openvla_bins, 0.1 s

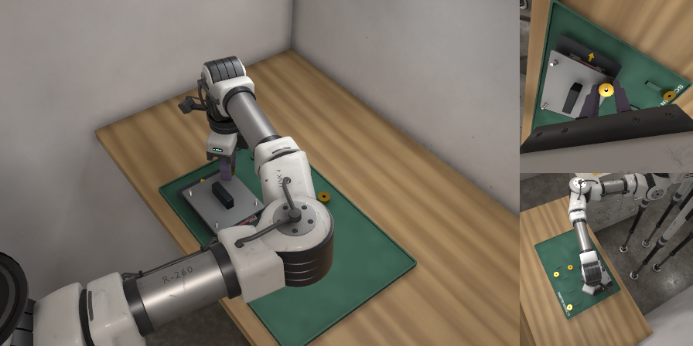R -63 -9 1055, -1 68 73, 23 -71 67, 25. Base. Camera 819, 1 -68 -73

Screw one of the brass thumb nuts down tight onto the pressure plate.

128 128 128 128 157 159 43 128 128 128
